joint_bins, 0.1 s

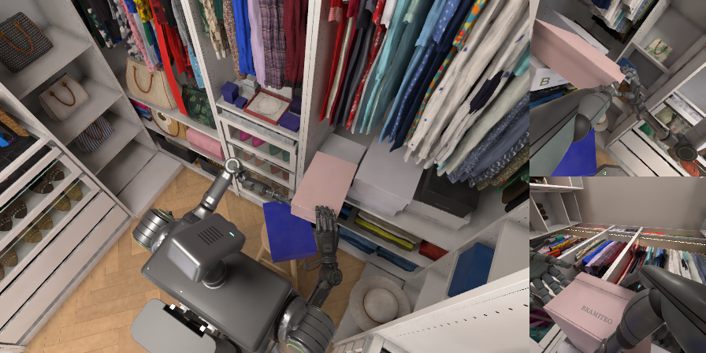R joints -11 -5 104 -55 47 59, 525 -105 865, 82 55 -12, 6 12 99, 106, tips 21 -13 147, 24 112 150, 4 110 149, -15 108 145, -33 124 121. L joints 15 14 100 91 -103 12, 431 114 860, -75 -56 -34, -62 78 8, 34, tips 66 -123 88, 32 -171 115, 7 -180 124, -21 -172 116, -47 -144 105. Torso joints 699. Camera -23 -242 2107, 42 31 -86, 52 -85 -5

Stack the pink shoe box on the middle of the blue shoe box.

122 130 132 129 133 131 203 128 128 128 128 128 128 128 128 128 128 128 128 128 128 128 118 126 140 126 129 132 82 128 128 128 128 128 128 128 127 127 128 128 128 128 128 128 128
